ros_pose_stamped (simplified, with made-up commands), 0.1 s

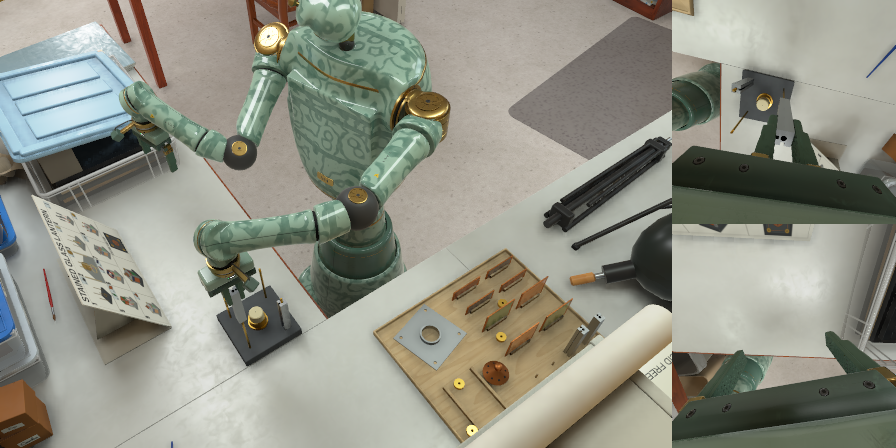R 408 -398 1041, 0 0 -100, 0 -100 0, 110. L 602 123 1068, 0 0 -100, 96 -28 0, 20. Base. Camera 958 755 2142, -48 -42 -77, -64 77 -2
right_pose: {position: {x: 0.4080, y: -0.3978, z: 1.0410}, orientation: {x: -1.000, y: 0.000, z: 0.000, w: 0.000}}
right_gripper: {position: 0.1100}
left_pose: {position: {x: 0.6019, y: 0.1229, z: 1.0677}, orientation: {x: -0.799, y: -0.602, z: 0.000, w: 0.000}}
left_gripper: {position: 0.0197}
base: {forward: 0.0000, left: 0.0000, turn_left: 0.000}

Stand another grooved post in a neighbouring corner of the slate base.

right_pose: {position: {x: 0.4079, y: -0.3977, z: 1.0412}, orientation: {x: -1.000, y: 0.000, z: 0.000, w: 0.000}}
left_pose: {position: {x: 0.6018, y: 0.1225, z: 1.0583}, orientation: {x: -0.799, y: -0.602, z: 0.000, w: 0.000}}
left_gripper: {position: 0.0000}
